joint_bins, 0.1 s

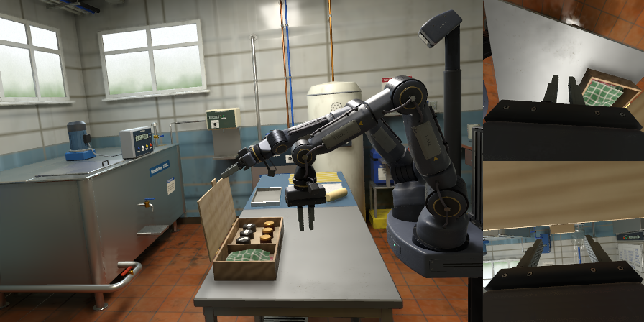R joints -45 56 -41 62 -26 18 45, 755 -12 1175, 89 0 -46, 0 100 0, 76. L joints -16 23 -24 94 -6 62 -83, 473 259 1052, 2 -10 -100, 98 19 0, 18. Torso joints 561. Base. Camera 468 1398 1433, 16 -98 -15, -99 -15 -8

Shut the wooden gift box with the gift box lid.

128 128 128 128 128 128 128 177 128 128 128 128 128 128 128 41 128 128 128 128
